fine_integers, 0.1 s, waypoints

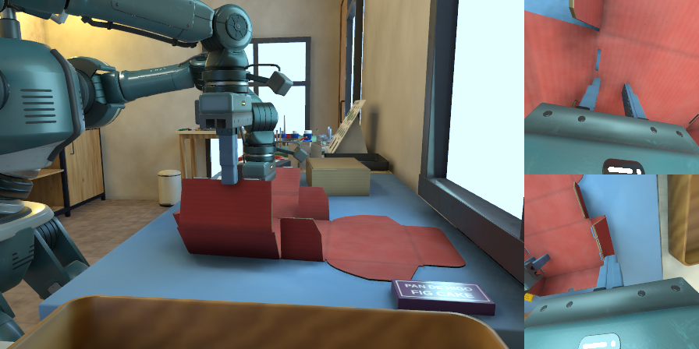R 526 -167 145, 1 0 -100, -2 -100 0, 0. L 524 76 15, 0 0 -100, -3 -100 0, 39. Base. Camera 690 -740 250, -19 97 -17, 98 19 -1
52644,-16682,14492,31365,-279,90,0,52366,7632,1479,-31377,404,36,3910,0,0,0

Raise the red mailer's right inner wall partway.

52954,-13055,14492,31629,-299,-29,0,52352,7641,-105,-31320,386,164,4000,19,-6,0
